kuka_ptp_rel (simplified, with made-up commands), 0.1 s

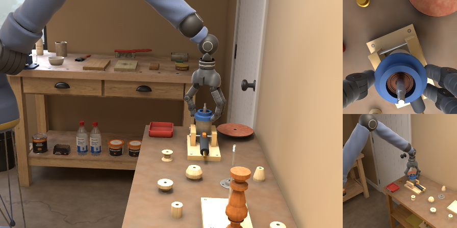R joints -21 148 -49 97 -5 45 -161, 488 -891 998, 0 -1 -100, 19 -98 1, 66, tips 0 -45 176, 15 43 178, -15 43 178. Torso joints 579. Base. Camera -795 -1696 1504, 76 57 -32, 61 -79 4

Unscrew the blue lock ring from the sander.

PTP_REL {A1 0.09, A2 -0.02, A3 0.03, A4 0.05, A5 -0.12, A6 -0.06, A7 -1.05}
GRIP(50.7)
